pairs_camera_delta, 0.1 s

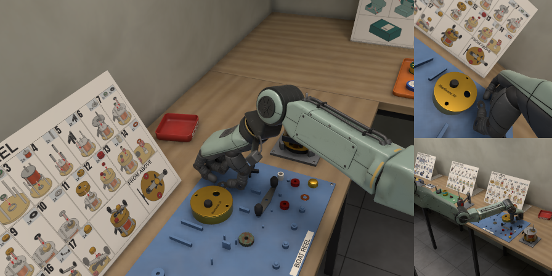R 37 105 917, 8 80 59, -87 -23 43, 11, tips 22 35 128, 24 78 130, 8 52 88, -13 48 79. Base. Camera 635, -8 -80 -60

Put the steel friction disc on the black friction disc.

position x=+0 y=+5 z=+4 rotation rx=+0.1 ry=+0.0 rz=+0.1 grip=-1 thumb thumb_x=+0 thumb_y=-1 thumb_z=+0 index index_x=+0 index_y=+0 index_z=+1 middle middle_x=+0 middle_y=+0 middle_z=+1 ring ring_x=+0 ring_y=+0 ring_z=+1 | base forward=+0 left=+0 turn_left=+0.0
